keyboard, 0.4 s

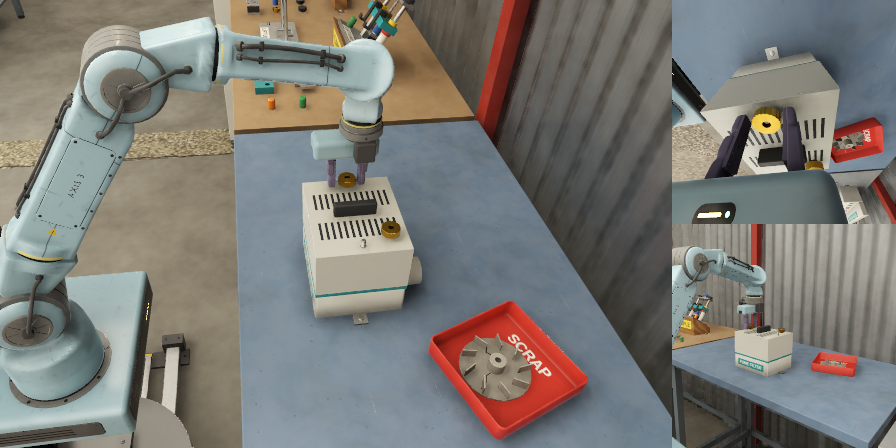R 54 551 714, 0 100 0, 98 0 18, 39. Base. Camera 715, 2 68 73, 100 -3 0

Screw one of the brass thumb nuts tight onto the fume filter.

> a9 w11 q48
